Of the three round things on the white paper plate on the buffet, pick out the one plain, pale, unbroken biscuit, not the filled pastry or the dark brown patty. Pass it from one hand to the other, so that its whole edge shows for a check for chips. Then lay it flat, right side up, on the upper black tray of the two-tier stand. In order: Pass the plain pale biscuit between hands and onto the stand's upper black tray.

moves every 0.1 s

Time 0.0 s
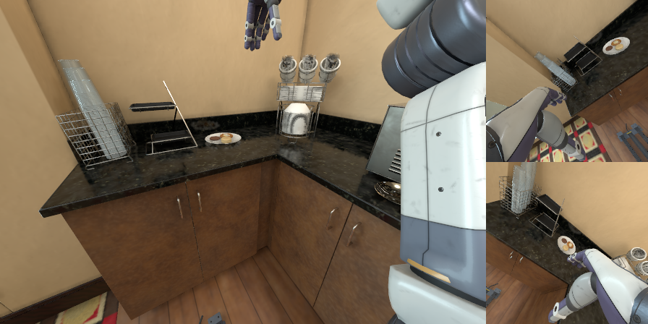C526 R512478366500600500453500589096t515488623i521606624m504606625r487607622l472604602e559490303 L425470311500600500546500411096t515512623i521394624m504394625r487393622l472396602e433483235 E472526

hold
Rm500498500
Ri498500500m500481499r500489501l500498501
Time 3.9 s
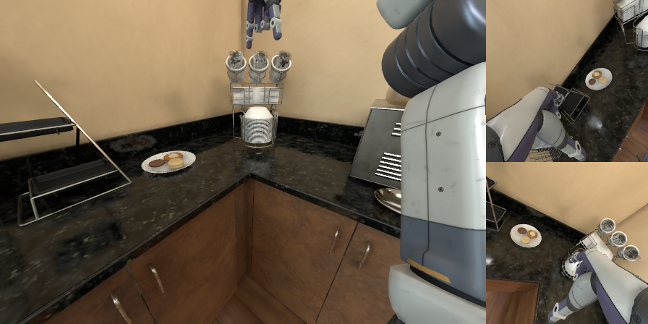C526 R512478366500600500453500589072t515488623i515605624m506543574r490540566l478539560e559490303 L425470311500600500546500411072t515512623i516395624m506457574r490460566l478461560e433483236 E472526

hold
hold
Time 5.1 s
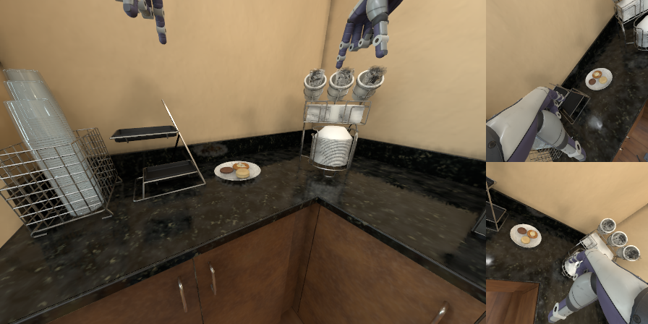C520 R571480347500600500496500600072t515488623i515605624m506543574r490540566l478539560e586492270 L469472335500600500504500400072t515512623i516395624m506457574r490460566l478461560e443485264 E498521

E596479
E562486
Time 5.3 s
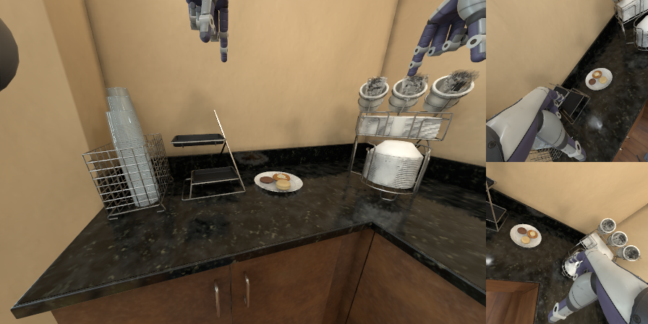C518 R595481330500600500517500598072t515488623i515605624m506543574r490540566l478539560e594493251 L493473339500600500483500402072t515512623i516395624m506457574r490460566l478461560e452486275 E510518

hold
hold
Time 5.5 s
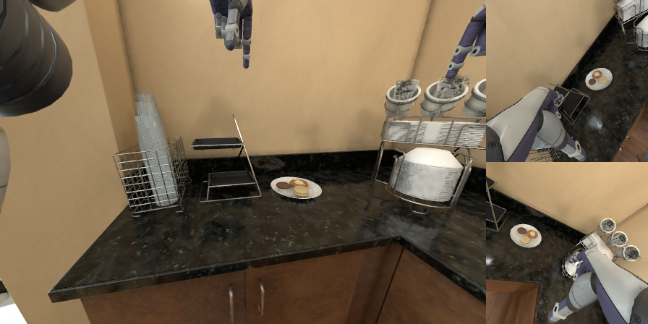C517 R601482324500600500523500597072t515488623i515605624m506543574r490540566l478539560e595494246 L500474340500600500477500403072t515512623i516395624m506457574r490460566l478461560e456487278 E514517

hold
hold
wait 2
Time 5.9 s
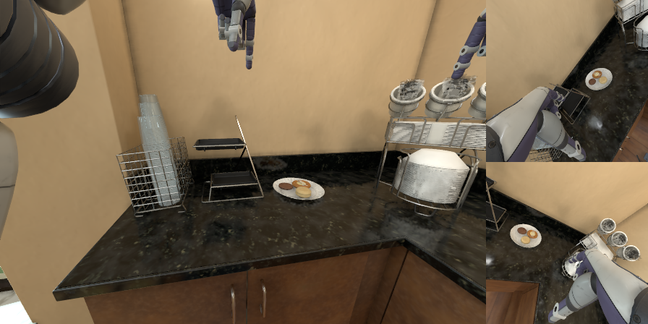C517 R602482323500600500524500597072t515488623i515605624m506543574r490540566l478539560e595494245 L501474340500600500476500403072t515512623i516395624m506457574r490460566l478461560e456487278 E514517

R498503504500501501500t500503501i500494501 L499502501t500497501i500503501
R496508509501502501500t500512501i500490501 L498505502500500499500t500488501i499511501
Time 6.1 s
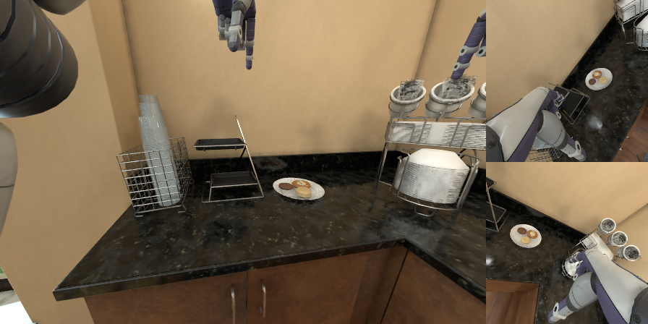C517 R602482324499600500525500597071t515488623i515604624m506543574r490540566l478539560e595494245 L501474340500600500476500403071t515512623i516395624m506457574r490460566l478461560e455487278 E514517

R493515517502504502500i500491501 L496510503499499497500i499511501e476500503
R490521524503506504500t500506500i500494500 L494514504499498496500t500495501i500507501e468502507
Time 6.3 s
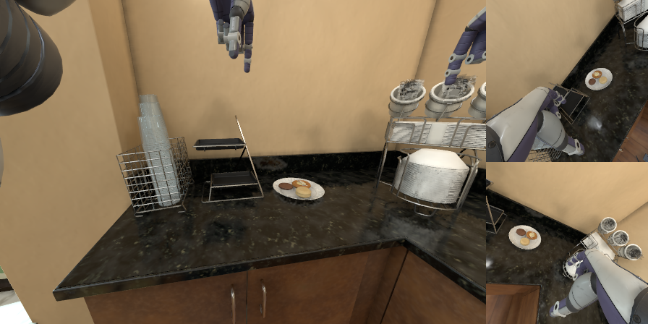C517 R600485327498600502527499596057t515497625i515596625m506543574r490540566l478539560e597495245 L500476340502600499477500403057t515503625i515404625m506457574r490460566l478461560e450487279 E514517

R487527531504508505500t500501500 L491520506500498495500t500482502i501521501m500500498r500500498l501500498e461504508
R486532536504509506500t500501500 L490524508500498494500t500498500i500501500m500500501r501500500l501500500
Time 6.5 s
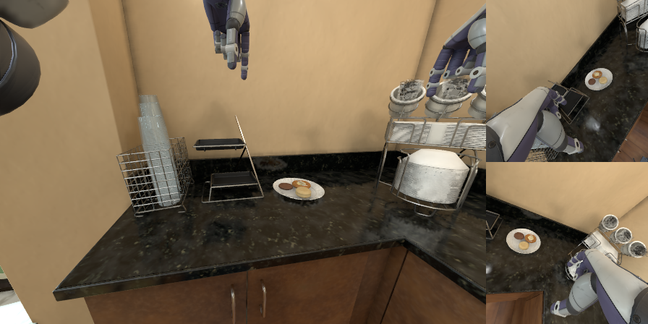C517 R597491334495600505533497594056t515498624i516594625m506543574r490540566l478539560e599496246 L498480342505600499478500402052t515500625i515409626m506457574r490460566l479461560e442488280 E514517

R485534538504509506500 L488528509499498493500m500500501
R484533538505509506500 L488532509498498492500r500500501l500500501e457515512
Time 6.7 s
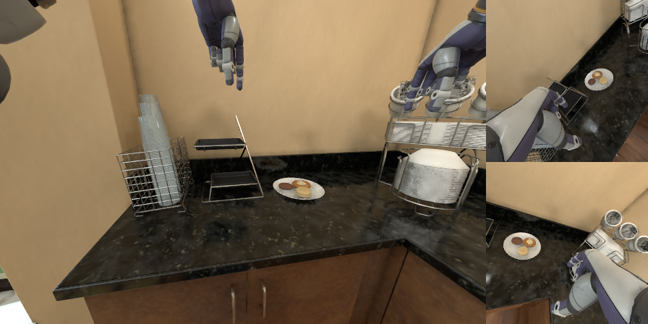C517 R594498342490599508540497592054t515499624i516593625m506543574r490540566l478539560e600499249 L496486343510599499480501402047t515496625i515411626m506457574r491460566l479461559e433489281 E514517

R484533538505509506500 L487533509499497492500e458519515
R484534539505510506500 L487533509499497492500e460523516
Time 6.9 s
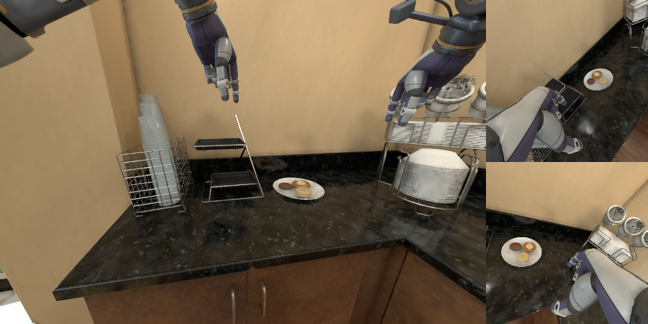C517 R590505351487598512546495589054t515500624i516593625m506543574r490540566l478539560e600500252 L493493345516599498482501402052t515499625i515407625m506457575r490460566l479461560e423494285 E514517

R484534538505510506500 L487533510499497492500e464522513
R485533538505509506500 L487533510499497492500e467521508
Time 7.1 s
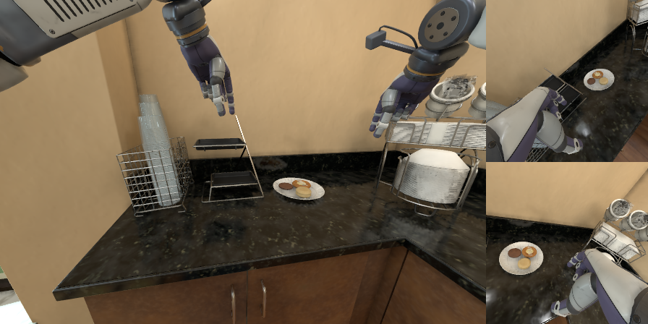C517 R587513359483597517553494585054t515500624i516593625m506543574r490540566l478539560e599502256 L491501347522597498484502401052t515499624i515407625m506457575r490460566l479461560e416498288 E514517

R485534538505509506500e489507521 L487533509499497492500e469521505
R484534538505510506500e487507522 L487534509498497492500e471521504
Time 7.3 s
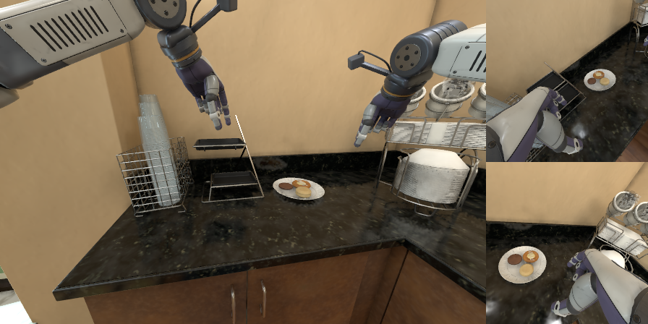C517 R583520368480596521559494581054t515500624i516593625m506543574r490540566l478539560e597503261 L488508349528596498487502401052t515499624i515407625m506457575r490460566l479461560e409503289 E514517

R484533537504510506500e489513526 L488534509498498492500e473521503
R485534537504509506500e490518529 L489534510499498492500
